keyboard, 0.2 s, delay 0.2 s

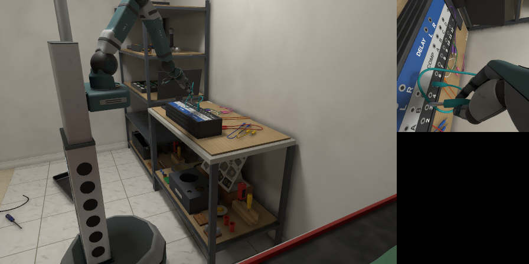R -37 329 1535, 60 80 -7, 11 1 99, 0, tips 10 36 124, 16 55 125, 6 45 63. Base. Camera 1339, 0 35 94, 100 0 0

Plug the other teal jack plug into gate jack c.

> d2 f13 w1
